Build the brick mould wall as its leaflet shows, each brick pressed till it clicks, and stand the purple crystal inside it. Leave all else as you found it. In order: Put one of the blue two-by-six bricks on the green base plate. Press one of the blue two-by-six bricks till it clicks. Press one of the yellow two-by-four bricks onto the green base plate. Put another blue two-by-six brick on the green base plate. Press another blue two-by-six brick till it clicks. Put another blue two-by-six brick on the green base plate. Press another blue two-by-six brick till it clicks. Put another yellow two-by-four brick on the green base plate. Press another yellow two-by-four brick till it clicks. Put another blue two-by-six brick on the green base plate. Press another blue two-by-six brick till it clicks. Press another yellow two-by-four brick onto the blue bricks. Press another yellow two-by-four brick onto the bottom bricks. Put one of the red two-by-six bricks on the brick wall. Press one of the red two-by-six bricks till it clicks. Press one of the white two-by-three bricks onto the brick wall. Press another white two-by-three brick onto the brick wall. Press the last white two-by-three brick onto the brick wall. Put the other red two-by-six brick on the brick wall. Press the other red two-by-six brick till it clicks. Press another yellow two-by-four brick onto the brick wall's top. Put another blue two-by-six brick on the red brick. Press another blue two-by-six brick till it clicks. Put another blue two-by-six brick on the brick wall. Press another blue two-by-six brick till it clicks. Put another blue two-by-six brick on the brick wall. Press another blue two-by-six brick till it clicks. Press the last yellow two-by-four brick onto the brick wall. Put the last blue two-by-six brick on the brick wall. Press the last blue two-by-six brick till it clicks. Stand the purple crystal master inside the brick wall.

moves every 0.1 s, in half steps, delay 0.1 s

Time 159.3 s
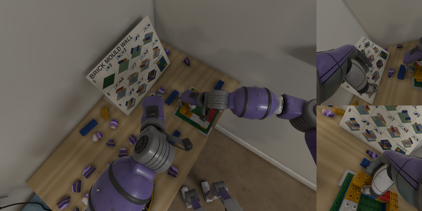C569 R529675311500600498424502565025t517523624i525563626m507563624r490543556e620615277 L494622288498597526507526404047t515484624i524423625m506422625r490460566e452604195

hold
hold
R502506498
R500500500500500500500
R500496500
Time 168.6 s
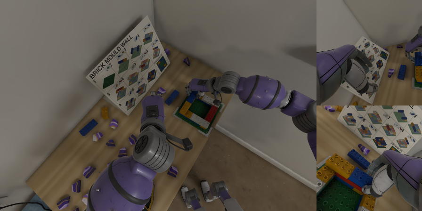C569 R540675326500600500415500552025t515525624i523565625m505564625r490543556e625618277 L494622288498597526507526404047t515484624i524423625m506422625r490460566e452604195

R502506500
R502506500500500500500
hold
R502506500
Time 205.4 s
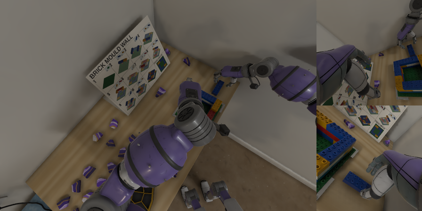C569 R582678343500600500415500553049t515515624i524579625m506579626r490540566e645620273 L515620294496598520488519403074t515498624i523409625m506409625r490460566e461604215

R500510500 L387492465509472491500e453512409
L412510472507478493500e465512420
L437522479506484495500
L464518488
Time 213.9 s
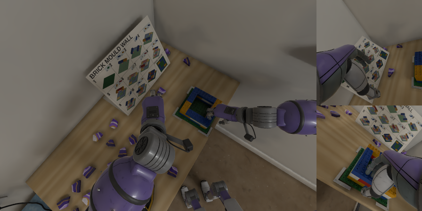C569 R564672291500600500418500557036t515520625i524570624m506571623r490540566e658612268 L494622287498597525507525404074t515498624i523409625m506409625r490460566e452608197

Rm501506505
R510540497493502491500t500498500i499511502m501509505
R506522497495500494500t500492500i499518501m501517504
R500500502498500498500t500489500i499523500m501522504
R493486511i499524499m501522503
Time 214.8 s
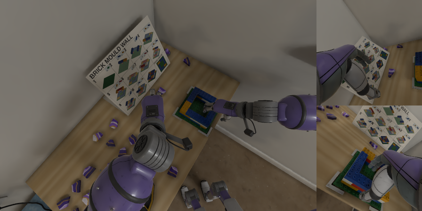C569 R562667296500600500418500557071t515508625i523595625m506595627r490540566e656609269 L494622288498597525507525404074t515498624i523409625m506409625r490460566e452607197

Ri500493500m500492499
hold
hold
hold
hold
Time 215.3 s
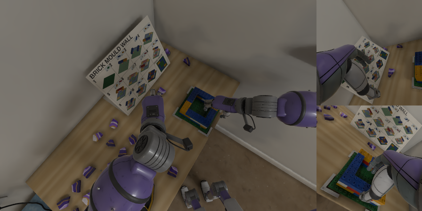C569 R561665298501600500418500557062t515508625i523585625m506585626r490540566e654608269 L494622288498597525507525404074t515498624i523409625m506409625r490460566e452607196

hold
R500502498
hold
R500502500
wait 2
Ri500501500
Rt500495501i498506501m499488496
Rt500488500i495513500m499470481
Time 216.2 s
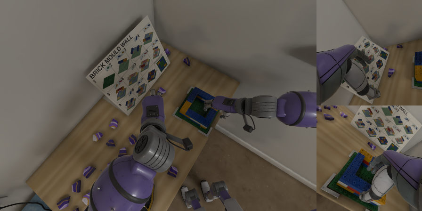C569 R561665298501600500418500557062t515508625i523586626m506584625r490540566e654608269 L494622288498597525507525404074t515498624i523409625m506409625r490460566e452607196

Rt500483499i494516499m499464463
Rt500485498i494513498m500474461
Ri498507498m501489474
Ri498502499
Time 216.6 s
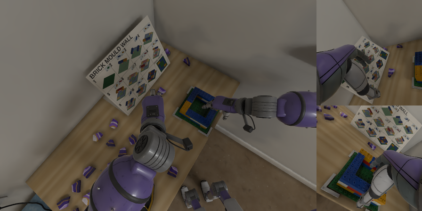C569 R561665298501600500418500557069t515491624i517603625m505547590r490540566e654608269 L494622288498597525507525404074t515498624i523409625m506409625r490460566e452607196

Rm501499493
Ri499500500m500500495
hold
hold
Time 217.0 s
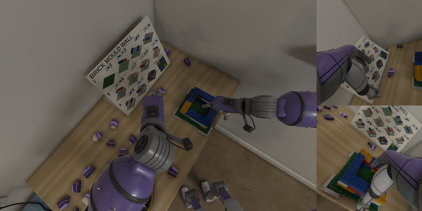C569 R561665298501600500418500557072t515488623i515605624m506544576r490540566e654608269 L494622288498597525507525404074t515498624i523409625m506409625r490460566e452607196

R502484518500504500500t500505502i499489502
R502468538500510500500t500511502
R504466568500520500500t500512501i500489501
R507476592500528500500t500511500i500490500e473488511
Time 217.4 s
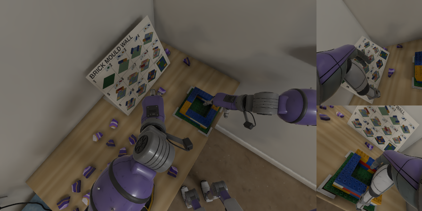C569 R561662302501600500420500559063t515492624i515596626m506544575r490540566e653607270 L494622288498597525507525404074t515498624i523409625m506409625r490460566e452607196

R509484610500532500500i500490500e463490514
R509492616500532500500i500490499e457494515
R507498616502532502500t500503498i500497499
R510508620502534500500t500508500i500496500
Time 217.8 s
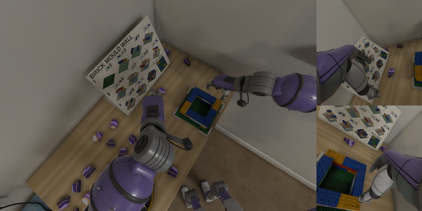C569 R563658327500600499437501577044t515504625i515582625m506544575r490540566e643605273 L494622288498597525507525404074t515498624i523409625m506409625r490460566e452607197

R509514612502532500500t500503500i500496500
R506522606502530500500t501514500i502483499m500500497r500500498
R506534586502526500500t500503500i500499500m500500499r500500501
R505540562504518500500t500503500r500500501
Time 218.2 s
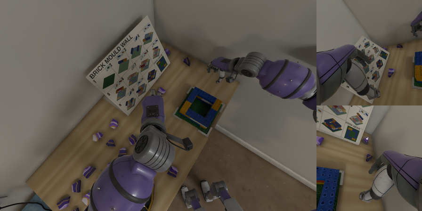C569 R565661348500600499454501589034t515511625i515576625m506544574r490540565e631608276 L494622288498597525507525404074t515498624i523409625m506409625r490460566e452607197

R504530536504510500500
Rm500500501
R498502502
hold
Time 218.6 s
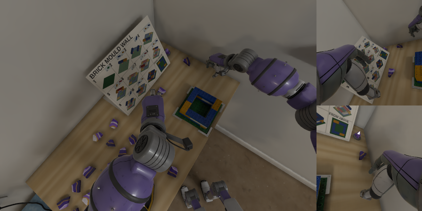C569 R566666356500600500461500592032t515514625i515579625m506544574r490540566e623612277 L494622288498597525507525404074t515498624i523409625m506409625r490460566e452607197

hold
hold
hold
B503500501
B512500505
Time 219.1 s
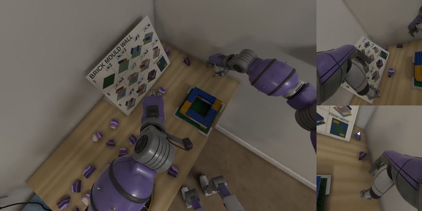C569 R565666356500600500461500592032t515514625i515579625m506544574r490540566e623613277 L494622288498597525507525404074t515498624i523409625m506409625r490460566e452607197

R500502502 B525500511
B539500516
L497504508500500500500 B550500520
B558501523
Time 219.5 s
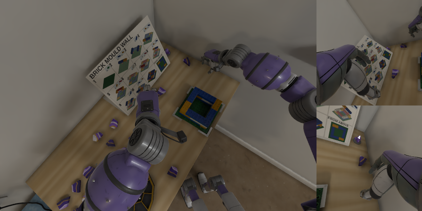C569 R558666364500600501459500591033t515514625i515579625m506544574r490540566e618613287 L489621294497597526510526404074t515498624i523409625m506409625r490460566e449607202

B563501526
B565501527
B564501527
B559501525
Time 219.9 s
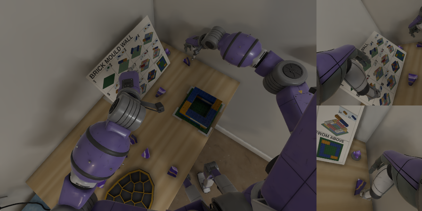C569 R536666388500600500452500588033t515514625i515579625m506544574r490540566e602613315 L473622312495597525517526405074t515498624i523409625m506409625r490460566e440607217

B552500522
B541500517
B531500513
B518500508
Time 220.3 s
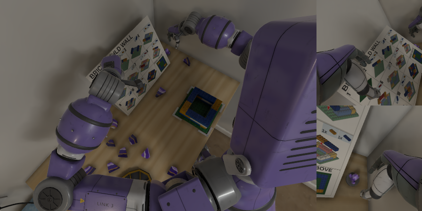C569 R516667407500600500446500584033t515514625i515579625m506544574r490540566e587613338 L457622328494597525523526406074t515498624i523409625m506409625r490460566e431607230

hold
hold
hold
hold
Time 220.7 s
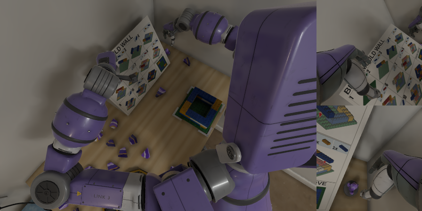C569 R512666410500600500445500584033t515514625i515579625m506544574r490540566e583613343 L454622330493597525524526406074t515498624i523409625m506409625r490460566e429607232

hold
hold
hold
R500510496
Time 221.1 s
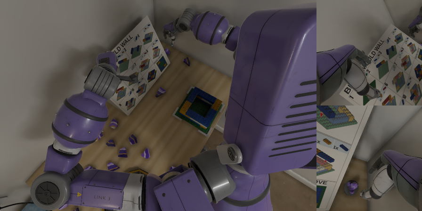C569 R512666410500600500445500584033t515514625i515579625m506544574r490540566e583613342 L454622330493597525524526406074t515498624i523409625m506409625r490460566e429607232

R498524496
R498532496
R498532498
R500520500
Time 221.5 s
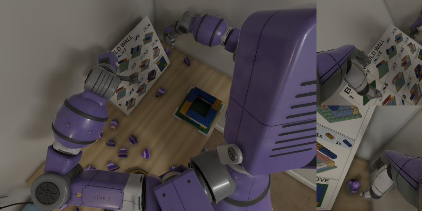C569 R512670410500600500445500584033t515514625i515579625m506544574r490540566e583615343 L454622330493597525524526406074t515498624i523409625m506409625r490460566e429607232

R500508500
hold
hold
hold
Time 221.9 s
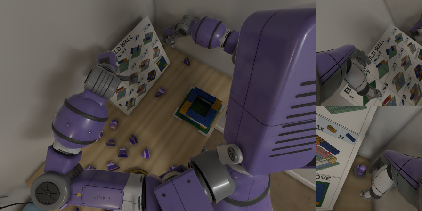C569 R511673409500600500445500584033t515514625i515579625m506544574r490540566e583616342 L454622330493597525524526406074t515498624i523409625m506409625r490460566e429607232

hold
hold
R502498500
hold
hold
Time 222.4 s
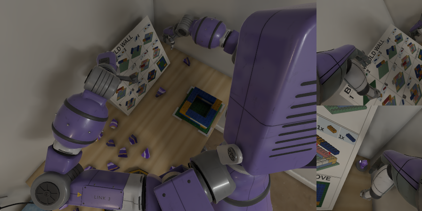C569 R512673409500600500445500584033t515514625i515579625m506544574r490540566e583616342 L454622330493597525524526406074t515498624i523409625m506409625r490460566e429607232

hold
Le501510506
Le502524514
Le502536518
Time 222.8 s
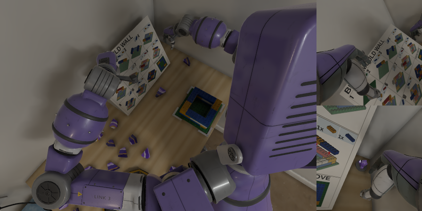C569 R512673409500600500445500584033t515514625i515579625m506544574r490540566e583616342 L454622330493597525524526406074t515498624i523409625m506409625r490460566e429608233

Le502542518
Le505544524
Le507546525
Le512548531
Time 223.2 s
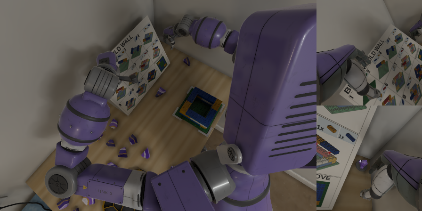C569 R512673409500600500445500584033t515514625i515579625m506544574r490540566e583616343 L454622330493597525524526406074t515498624i523409625m506409625r490460566e430617237

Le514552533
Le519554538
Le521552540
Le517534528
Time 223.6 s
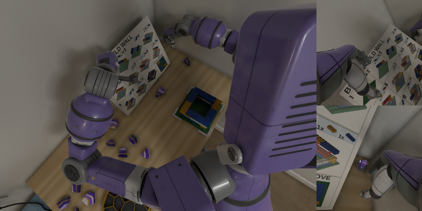C569 R512673409500600500445500584033t515514625i515579625m506544574r490540566e583616342 L454622330494597525524526407074t515498624i523409625m506409625r490460566e433628244

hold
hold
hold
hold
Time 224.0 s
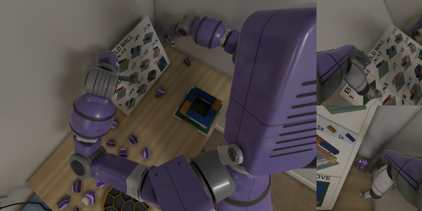C569 R512673409500600500445500584033t515514625i515579625m506544574r490540566e583616342 L454622330493597525524526406074t515498624i523409625m506409625r490460566e435632247

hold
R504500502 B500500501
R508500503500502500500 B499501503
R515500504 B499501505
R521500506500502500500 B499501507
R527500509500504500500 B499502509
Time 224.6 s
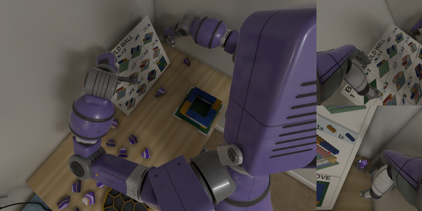C569 R512673409500600500445500584033t515514625i515579625m506544574r490540566e584616343 L453622328493597525525526407074t515498624i523409625m506409625r490460566e434632245

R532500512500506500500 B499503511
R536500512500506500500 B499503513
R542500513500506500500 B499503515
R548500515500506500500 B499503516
